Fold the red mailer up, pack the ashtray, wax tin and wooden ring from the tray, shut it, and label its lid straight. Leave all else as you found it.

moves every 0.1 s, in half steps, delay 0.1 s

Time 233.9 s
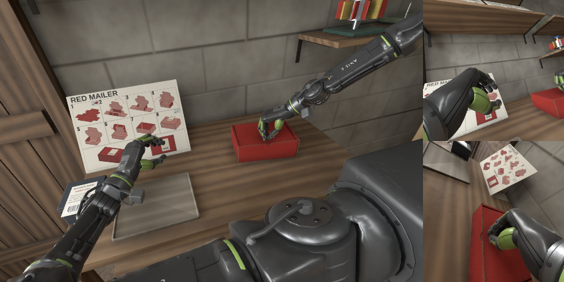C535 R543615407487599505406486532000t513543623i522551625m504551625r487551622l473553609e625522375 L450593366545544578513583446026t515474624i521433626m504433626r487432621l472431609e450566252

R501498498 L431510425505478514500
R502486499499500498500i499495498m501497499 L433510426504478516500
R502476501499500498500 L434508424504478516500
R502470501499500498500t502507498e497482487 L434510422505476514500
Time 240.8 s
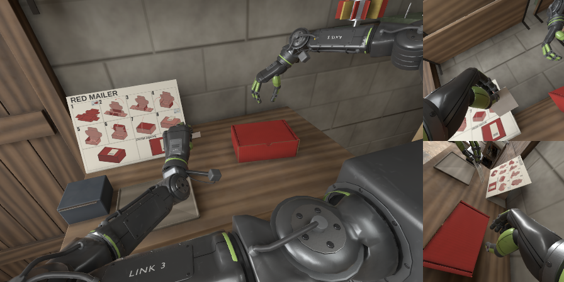C535 R546589434500600499400500502034t515522624i521571625m504572625r487572622l473574609e622537383 L479590388506542591506591458000t515459624i521448625m503449625r487453622l472451610e446570270

Re499498502 L592498544501504502500e493482608
L590500541502504501500e502490604
L593498540502504501500e508492606
L592498536502504501500e520494609
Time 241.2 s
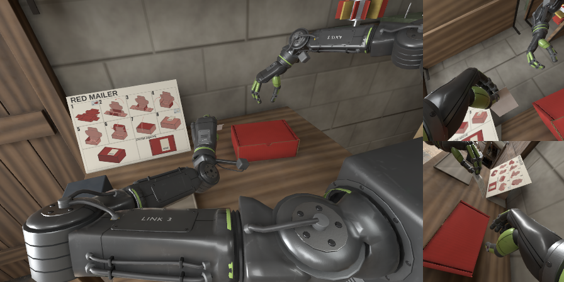C535 R546590434500600499400500502034t515522624i521571625m504572625r487572622l473574609e622537383 L498591398509541591504591459000t515459624i521448625m503449625r487453622l472451610e446567293

L591498531e525498604
L588502526e533502600
L589502524e537502597
L587502524e545506593
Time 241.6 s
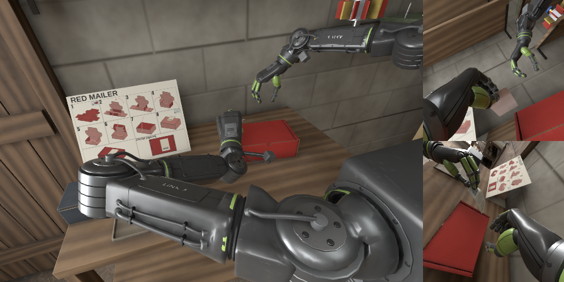C535 R546589434500600499400500502034t515522624i521571625m504572625r487572622l473574609e622537383 L517592405510541591503591459000t515459624i521448625m503449625r487453622l472451610e452567315

L587502522e550512589
L588504518e552516581
L588502518e561514579
L588502520e563514573
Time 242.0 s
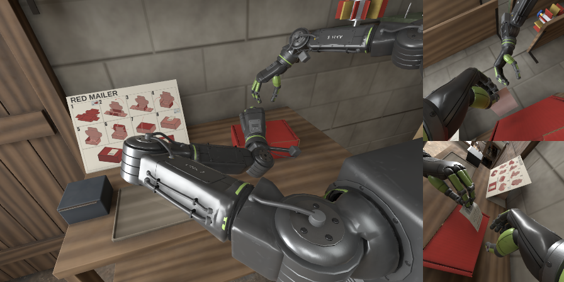C535 R546589434500600500400500502034t515522624i521571625m504572625r487572622l473574609e622537383 L536593410510541591503591459000t515459624i521448625m503449625r487453622l472451610e464569333

L582504518502502501500e562514563
L553502510
L518498501
hold
